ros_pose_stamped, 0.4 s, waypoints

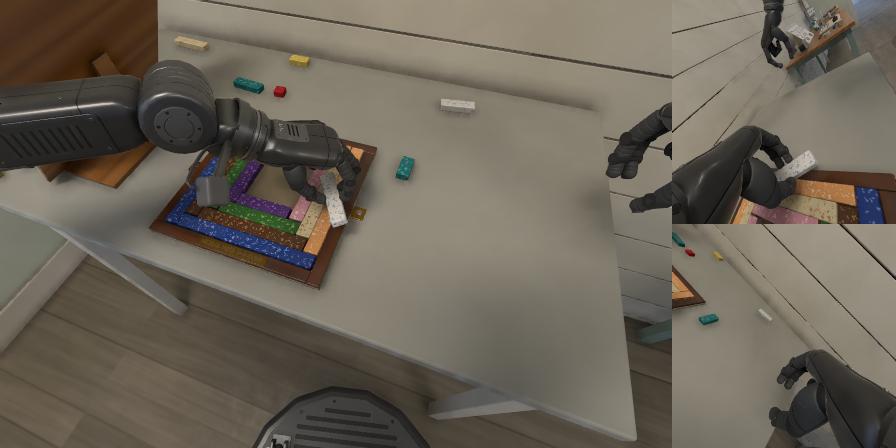R 424 -298 952, 0 1 -100, 100 0 0, 34, tips 15 23 124, 24 71 126, 6 71 125, -10 40 66, -22 39 59. L 446 53 869, 7 -22 -97, -31 92 -23, 18, tips 15 -31 124, 24 -64 125, 6 -65 124, -10 -42 56, -22 -42 51. Base. Head 6 47. Camera 158 7 1239, 54 7 -84, 10 -99 -2
right_pose: {position: {x: 0.4236, y: -0.2978, z: 0.9524}, orientation: {x: -0.708, y: -0.707, z: -0.003, w: 0.002}}
right_gripper: {position: 0.0336}
right_thumb: {thumb_x: 0.0150, thumb_y: 0.0226, thumb_z: 0.1241}
right_index: {index_x: 0.0235, index_y: 0.0713, index_z: 0.1255}
right_middle: {middle_x: 0.0064, middle_y: 0.0711, middle_z: 0.1253}
right_ring: {ring_x: -0.0098, ring_y: 0.0403, ring_z: 0.0661}
right_little: {little_x: -0.0217, little_y: 0.0390, little_z: 0.0592}
left_pose: {position: {x: 0.4457, y: 0.0526, z: 0.8691}, orientation: {x: -0.161, y: 0.980, z: -0.115, w: 0.019}}
left_gripper: {position: 0.0181}
left_thumb: {thumb_x: 0.0151, thumb_y: -0.0313, thumb_z: 0.1238}
left_index: {index_x: 0.0239, index_y: -0.0640, index_z: 0.1249}
left_middle: {middle_x: 0.0059, middle_y: -0.0646, middle_z: 0.1245}
left_ring: {ring_x: -0.0101, ring_y: -0.0423, ring_z: 0.0563}
left_little: {little_x: -0.0218, little_y: -0.0416, little_z: 0.0512}
base: {forward: 0.0000, left: 0.0000, turn_left: 0.000}
head: {pan: 0.106, tilt: 0.821}

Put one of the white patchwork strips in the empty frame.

right_pose: {position: {x: 0.4239, y: -0.2969, z: 0.9527}, orientation: {x: -0.708, y: -0.707, z: -0.002, w: 0.002}}
right_gripper: {position: 0.0331}
right_thumb: {thumb_x: 0.0151, thumb_y: 0.0223, thumb_z: 0.1240}
right_index: {index_x: 0.0235, index_y: 0.0708, index_z: 0.1255}
right_middle: {middle_x: 0.0064, middle_y: 0.0705, middle_z: 0.1253}
right_ring: {ring_x: -0.0099, ring_y: 0.0403, ring_z: 0.0654}
right_little: {little_x: -0.0215, little_y: 0.0391, little_z: 0.0593}
left_pose: {position: {x: 0.4843, y: 0.1027, z: 0.8658}, orientation: {x: 0.035, y: 0.987, z: -0.156, w: -0.005}}
left_gripper: {position: 0.0033}
left_thumb: {thumb_x: 0.0158, thumb_y: -0.0405, thumb_z: 0.1212}
left_index: {index_x: 0.0232, index_y: -0.0591, index_z: 0.1233}
left_middle: {middle_x: 0.0059, middle_y: -0.0605, middle_z: 0.1227}
left_ring: {ring_x: -0.0106, ring_y: -0.0418, ring_z: 0.0568}
left_little: {little_x: -0.0211, little_y: -0.0408, little_z: 0.0519}
base: {forward: 0.0001, left: 0.0000, turn_left: 0.000}
